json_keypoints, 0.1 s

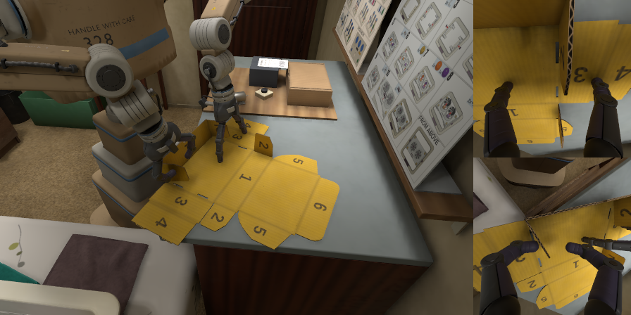R 424 -112 51, -1 36 -93, 1 93 36, 40, tips 0 -28 130, 0 28 130. L 439 73 16, 17 4 -98, -18 98 0, 126, tips 0 75 147, 0 -75 146. Base. Camera 844 -422 535, -46 58 -67, 78 62 1
{"right": {"points": [425.5, -154.4, 162.7, 423.9, -139.5, 40.0, 424.7, -83.6, 61.3], "thumb": [0.0, -28.3, 129.6], "index": [0.0, 28.1, 130.2]}, "left": {"points": [418.8, 68.6, 133.9, 426.1, 144.7, 16.1, 452.7, 1.0, 15.5], "thumb": [0.0, 74.6, 146.6], "index": [0.0, -74.7, 145.8]}, "base": [0.0, 0.0, 0.000]}

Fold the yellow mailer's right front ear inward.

{"right": {"points": [416.9, -122.5, 158.9, 417.1, -120.4, 35.3, 414.6, -63.5, 50.3], "thumb": [0.0, -27.3, 129.4], "index": [0.0, 28.2, 130.2]}, "left": {"points": [418.6, 69.6, 129.8, 426.8, 140.9, 11.5, 451.6, 5.4, 11.7], "thumb": [0.0, 72.5, 146.7], "index": [0.0, -73.3, 145.9]}}
